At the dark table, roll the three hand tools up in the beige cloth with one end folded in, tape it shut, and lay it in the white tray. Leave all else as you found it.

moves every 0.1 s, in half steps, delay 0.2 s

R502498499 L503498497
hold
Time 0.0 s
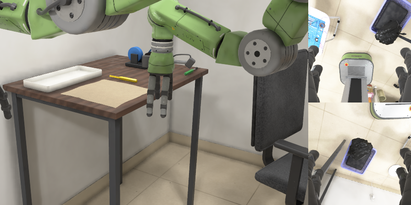C519 R507582495500600500484500401126t518426647i518574647m482574647r482426647e562533442 L411574430500600500516500599126t518574647i518426647m482426647r482574647e477505389

Re497512503 Le498496499
hold
Re497514503 Le498494499
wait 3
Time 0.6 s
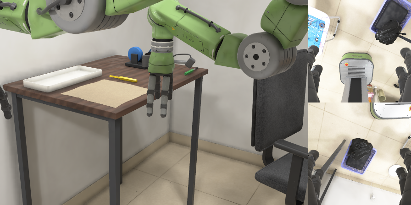C519 R508582495500600500484500401126t518426647i518574647m482574647r482426647e562535442 L411574430500600500516500599126t518574647i518426647m482426647r482574647e477505389

hold
B502496499
B505489496
R500500500 B508480493
B511473491
B514465489
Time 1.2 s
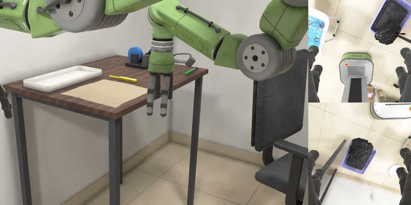C519 R508581496500600500484500401126t518426647i518574647m482574647r482426647e561535444 L411573431500600500517500599126t518574647i518426647m482426647r482574647e476505392

B517458487
B519453485
B521448483
B522444481
B523441480
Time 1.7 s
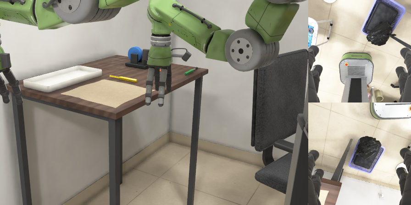C519 R507582520500600500479500402126t518426647i518574647m482574647r482426647e559535465 L408574459500600500521500598126t518574647i518426647m482426647r482574647e472505416

B524440480
B525439480
L502498499 B525439480
B523441481
B522444482
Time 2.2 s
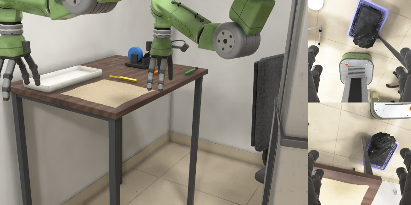C519 R510582556500600500472500404126t518426647i518574647m482574647r482426647e557535498 L406574503500600500528500596126t518574647i518426647m482426647r482574647e467505455

B521447482
B519453484
B517459486
B515465489
B512472491
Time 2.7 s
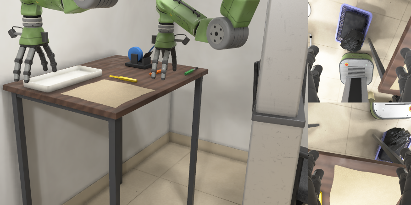C519 R514582591500600500466500406126t518426647i518574647m482574647r482426647e558535529 L408574545500600500534500594126t518574647i518426647m482426647r482574647e465505492

B508480493
B504488496
hold
hold
hold
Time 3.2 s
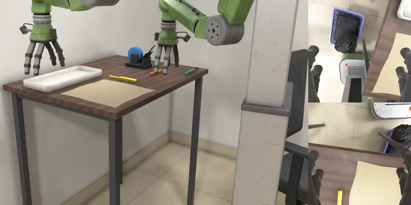C519 R517582607500600499463500407126t518426647i518574647m482574647r482426647e559535543 L409574564500600499537500593126t518574647i518426647m482426647r482574647e465505509

hold
hold
hold
hold
hold
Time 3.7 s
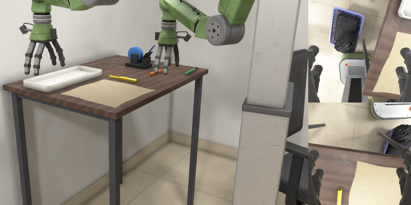C519 R517582606500600500463500407126t518426647i518574647m482574647r482426647e559535543 L409574563500600500537500593126t518574647i518426647m482426647r482574647e465505510

hold
hold
L511500484500488500500t500499500i500501500m500501500r500499500
L520504475500472500500t500493500i500507500m500507500r500493500
L534512456500452500500t500488500i500512500m500512500r500488500
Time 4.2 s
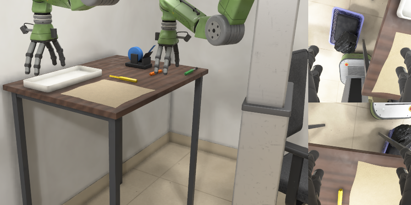C519 R517582606500600500463500407126t518426647i518574647m482574647r482426647e559535543 L409574563500600500537500593126t518574647i518426647m482426647r482574647e465505510

L547514439500432500500t500489500i500511500m500511500r500489500
L555516426500420500500t500491500i500511500m500511500r500489500
L557516425500416500500t500494500i500511500m500511500r500489500
L558518423499414498500t500495500i500511500m500511500r500489500
L557520425499414498500t500495500i500511500m500511500r500489500
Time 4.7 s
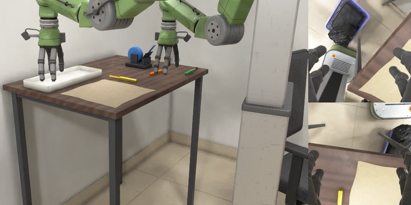C519 R517582606500600500463500407126t518426647i518574647m482574647r482426647e559535543 L418576552500600500490500599105t518561647i518440647m482440647r482561647e475522499

L557520425498414499500t500493500i500511500m500511500r500489500
L557520425498414499500t500492500i500511500m500511500r500489500
L557518425499414498500t500492500i500512500m500512500r500488500
L559520426499414498500t500492500i500512500m500512500r500488500
L559520426499414498500t500491500i500512500m500512500r500488500
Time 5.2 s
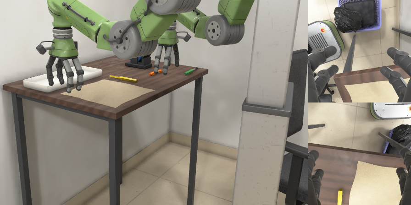C519 R517582606500600500463500407126t518426647i518574647m482574647r482426647e558535543 L433581532499600501422499563078t518551647i518456647m482456647r482544647e491536482

L558520423498412499500t500491500i500512500m500512500r500488500
L558520423498412499500t500490500i500511500m500511500r500489500
L557520425499414498500t500488500i500506500m500506500r500494500
L554518428499418498500t500488500i500504500m500504500r500496500
L550516435500424500500t500494499i500502499m500502499r500498499
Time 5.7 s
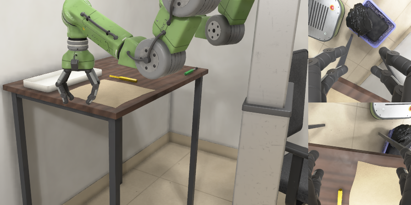C519 R517582606500600500463500407126t518426647i518574647m482574647r482426647e558535544 L450586511500600500402500481044t518535647i518475647m482475647r482525647e511544464

L540514449500442500500t500496499i500509498m500509498r500491498
L527510466498462499500t500497500i500501500m500501500r500499500
L513504483498482499500t500498500i500502500m500502500r500498500
Lt500492498i500508497m500508497r500492497
Lt500499500i500499500m500499500r500501500
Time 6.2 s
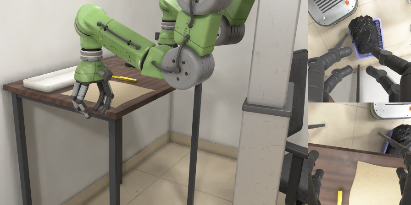C519 R517582606500600500463500407126t518426647i518574647m482574647r482426647e558535544 L460590498500600500424500435028t518525646i518481646m482481646r482519646e522545456

Lt500499501i500496501m500496501r500504501
R499500502t500503500i500498500m500498500r500502500 L500500500500500500500
R498500514500506500500t500508500i500492500m500492500r500508500
R493500531500514500500t500512500i500488500m500488500r500512500
R484502556500526500500t500510500i500489500m500489500r500511500
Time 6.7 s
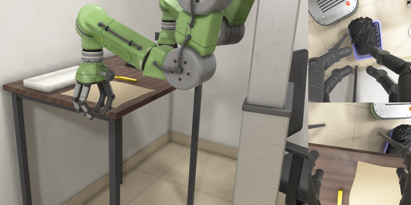C519 R517582606500600500463500407126t518427647i518573647m482573647r482427647e558535544 L460590497500600500425500433027t518522647i518479646m482479646r482521646e522545456

R477506579500534500500t500508500i500489500m500489500r500511500
R475506593502540501500t500506500i500489500m500489500r500511500
R476506597502544501500t500505500i500489500m500489500r500511500
R483506587502552501500t500505500i500489500m500489500r500511500
R493506575502560501500t500507500i500489500m500489500r500511500
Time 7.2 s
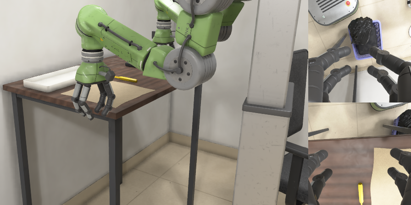C519 R512583623500600499441500419098t518442647i518556647m482556647r482444647e550535558 L460590497500600500425500433028t518522647i518478647m482478647r482522647e522545456

R504508564502570501500t500508500i500489500m500489500r500511500
R510510559502578501500t500509500i500489500m500489500r500511500
R508510567502580501500t500509500i500488500m500488500r500512500
R499510581502580501500t500509500i500488500m500488500r500512500
R492510593502578499500t500508500i500489500m500489500r500511500
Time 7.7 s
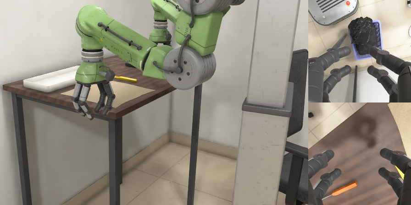C519 R511586643500600499407500464071t518453647i518540647m482540647r482460647e543532574 L460590498500600500425500433028t518522647i518478647m482478647r482522647e522545456

R488510599502574499500t500511500i500494500m500494500r500506500
R486508598502572501500t500512499i500496499m500496499r500504499
R488506590502566501500t500502499i500497499m500497499r500503499
R491504566504550501500t500503499i500491498m500491498r500509498
R494500542504532501500t500502500i500499500m500499500r500501500
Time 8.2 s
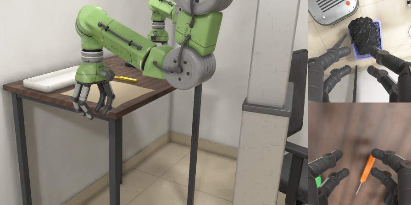C519 R509589667500600499406501534042t518468647i518527647m482527647r482473647e536523596 L460590498500600500425500433028t518522647i518478647m482478647r482522647e522545456

R497500518502516501500t500504500
Rt500504501
R501498496t500502500i500498500m500498500r500502500
Rt500506498i500489497m500490497r500510497
Rt500501500i500501500m500501500r500499500
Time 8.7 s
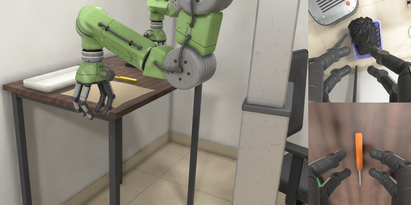C519 R507590678500600499418501558035t518473646i518524646m482524646r482476646e533516607 L460590498500600500425500433028t518522647i518478647m482478647r482522647e523545455

hold
hold
hold
R501496496
hold
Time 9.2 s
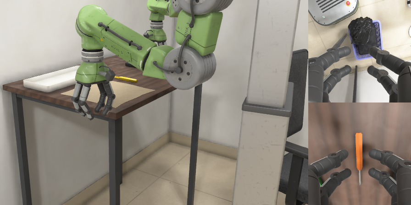C519 R507590678500600500418500558033t518475647i518524646m482524646r482476646e533516606 L460590498500600500425500433028t518522647i518478647m482478647r482522647e522545455

hold
hold
R502502499
R502508499
R502514499
R502520499
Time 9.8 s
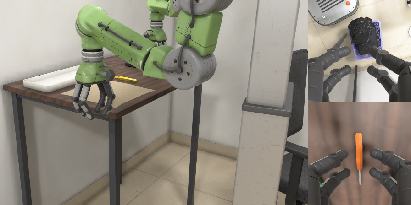C519 R507590678500600500418500557034t518474647i518524646m482524646r482476646e533516606 L460590498500600500425500433028t518522647i518478647m482478647r482522647e522545455

R504534501502502501500
R506546502
R504546501
R502540499
R502526499
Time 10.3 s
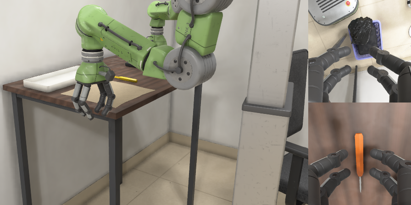C519 R508598679500600500419500558034t518474647i518524646m482524646r482476646e533517608 L460590498500600500425500433028t518522647i518478647m482478647r482522647e522545455

R501512498
hold
R502502494t500501500
hold
hold
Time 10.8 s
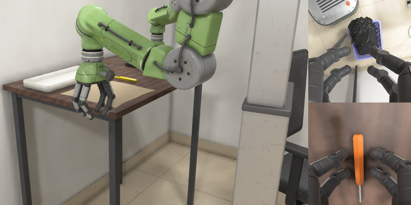C519 R508605679500600500419500558034t518474647i518524646m482524646r482475646e532516611 L460590497500600500425500433028t518522647i518478647m482478647r482522647e522545455

Rt500503500i500498500m500498500r500502500
Rt500505500i500496500m500496500r500504500
hold
Rt500505500i500496500m500496500r500504500
Rt500505500i500496500m500496500r500504500
Rt500505500i500496501m500496501r500504501
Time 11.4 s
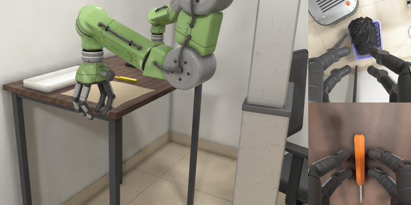C519 R508605679500600500419500558027t518478647i518521646m482521646r482479646e532516610 L460590497500600500425500433028t518522647i518478647m482478647r482522647e522545456

Rt500505500i500496501m500496501r500504501
Rt500506500i500495500m500495500r500505500
Rt500505500i500494500m500494500r500506500
Rt500506500i500494500m500494500r500506500
Rt500503499i500496499m500496499r500504499
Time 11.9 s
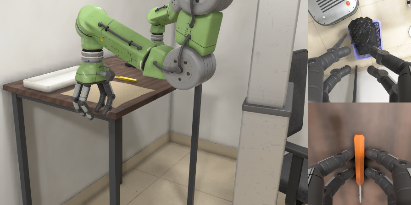C519 R508604679500600500419500558015t518485647i518516647m482516647r482484647e532516610 L460590498500600500425500433028t518522647i518478647m482478647r482522647e522545456

Rt500508496i500489495m500489495r500512495
Rt500513494i500481491m500481491r500519491
Rt500514493i500480490m500480490r500520490
R501500496t500513494r500519491
R501490496i500481491
R500474494500498500500
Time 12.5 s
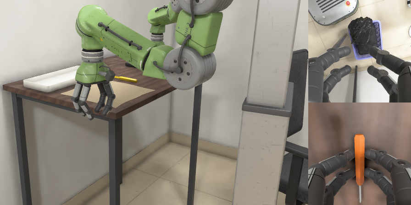C519 R508605679500600500419500558011t518487646i518514646m482514646r482486646e532516610 L460590498500600500425500433028t518522647i518478647m482478647r482522647e522545456

R497458489500488500500e504514478
R492452477500476500500
R488462463500458500500
R482476453500444500500
R480486448500434500500
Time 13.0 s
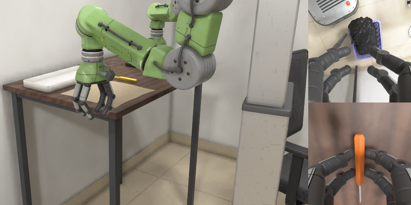C519 R507598677500600500414500551011t518487646i518514646m482514646r482486646e533519606 L460590498500600500425500433028t518522647i518478647m482478647r482522647e522545455

R476490447498432499500
R478492448499430498500
R478492448500430500500
R478494446500430500500
R476494445498432499500
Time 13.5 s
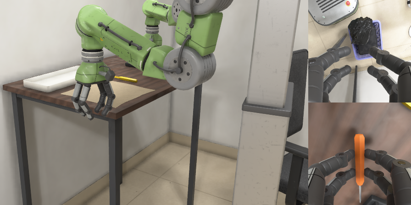C519 R501594665500600501400500495011t518487646i518514646m482514646r482486646e534525594 L460590498500600500425500433028t518522647i518478647m482478647r482522647e522545456

R476496445498432499500
R478496446500432500500
R476496445500430500500
R476496445500430500500
R478496446498430499500
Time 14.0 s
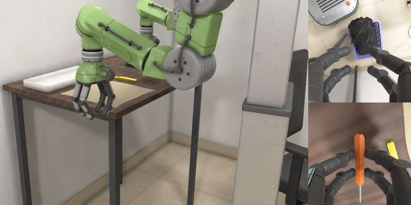C519 R495593651500600501422500437011t518487646i518514646m482514646r482486646e534530584 L460590498500600500425500433028t518522647i518478647m482478647r482522647e522545456

R478498446498432499500
R478498448500432500500
R478498448500430500500e504516472
R476498447500430500500e503518474 Le498502501
R476498447498432499500
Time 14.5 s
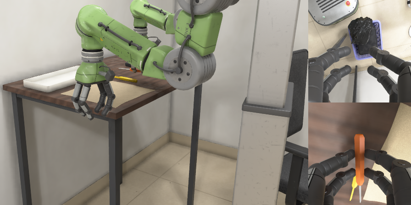C519 R489592637500600501475501403011t518487646i518514646m482514646r482486646e535534575 L460590498500600500425500433028t518522647i518478647m482478647r482522647e522545456

R478500446498432499500
R478502446498430499500
R478504446499430502500
R478504448499432502500
R479506450500436500500
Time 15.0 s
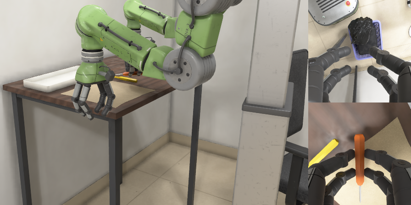C519 R482592623501600500538500408011t518487646i518514646m482514646r482486646e536537568 L460590498500600500425500433028t518522647i518478647m482478647r482522647e522546456

R482512455500442500500
R487524465498456499500
R492532479498472499500
R496538491
R501536498499496502500
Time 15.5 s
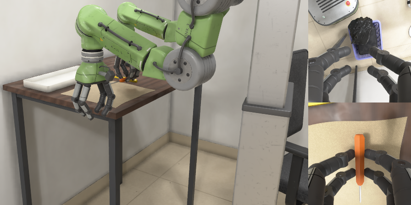C519 R477596611500600500581500441011t518487646i518514646m482514646r482486646e537539564 L460590497500600500425500433028t518522647i518478647m482478647r482522647e522546456

R502526499
R502514499
R502504499502502501500
hold
hold
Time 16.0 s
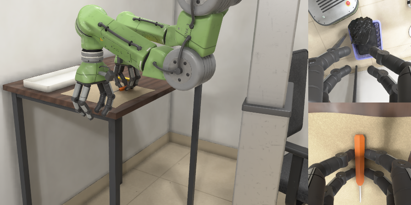C519 R477604610500600500584500446011t518487646i518514646m482514646r482486646e538541563 L460590498500600500425500433028t518522647i518478647m482478647r482522647e522546456

hold
Rt500507497i500490496m500490496r500510496
Rt500501500i500499500m500499500r500501500
Rt500499500i500501500m500501500r500499500
Rt500498500i500501500m500501500r500499500
Rt500498500i500502500m500502500r500498500
Rt500498500i500502500m500502500r500498500
Rt500497500i500503500m500503500r500497500
Rm500503500r500497500
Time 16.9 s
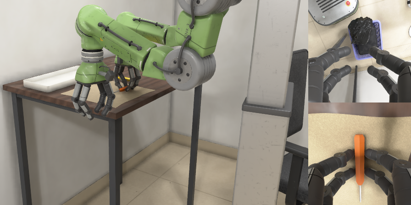C519 R477604610500600500584500445016t518484647i518516647m482516647r482484647e538541563 L460590497500600500425500433028t518522647i518478647m482478647r482522647e522546456

Rt500498500
Ri500501500
R501496498t500499500
R501488498
R505476504500504500500
R514464510500514500500
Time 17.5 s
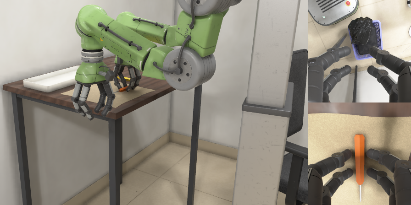C519 R477604610500600500584500445022t518481647i518519647m482519647r482481647e538541563 L460590497500600500425500433028t518522647i518478647m482478647r482522647e522546456

R528462527500532500500
R545470544500554500500
R559478561500572500500
R570486568500584500500
R571490573500588500500
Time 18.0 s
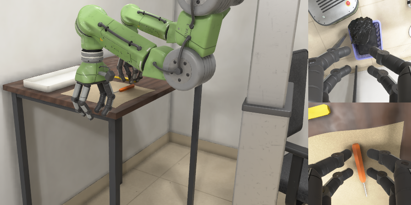C519 R482596616500600500569500428023t518480647i518520647m482520647r482480647e539539564 L460590497500600500425500433028t518522647i518478647m482478647r482522647e522546456

R572490573500588500500
R572490573501588498500
R572492573501590498500
R573492571501588498500
R572492573502588499500
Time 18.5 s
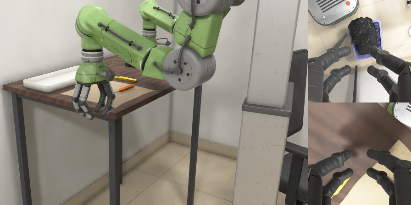C519 R500593635500600500497500400023t518480647i518520647m482520647r482480647e541537570 L460590498500600500425500433028t518522647i518478647m482478647r482522647e522546456

R572492573502588499500e508492544 Le500498500
R572492573502590499500
R572492573502590501500
R571492571500588500500
R571492571501588498500
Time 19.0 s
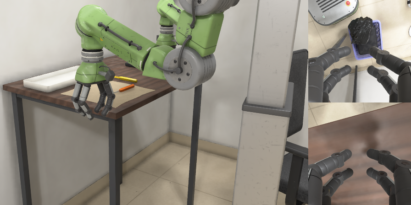C519 R521592657500600500419500441023t518480647i518520647m482520647r482480647e544532585 L460590498500600500425500433028t518522647i518478647m482478647r482522647e522545456

R571494571502588499500
R571494571502588499500
R568494568502584501500
R557494556502570501500
R541494539502550499500
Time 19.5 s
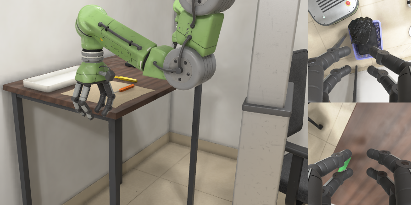C519 R538591675500600499400500509023t518480647i518520647m482520647r482480647e548525598 L460590498500600500425500433028t518522647i518478647m482478647r482522647e522545456

R523496521502528499500
R508496507502512501500
R503498497500502500500
R501496496
hold
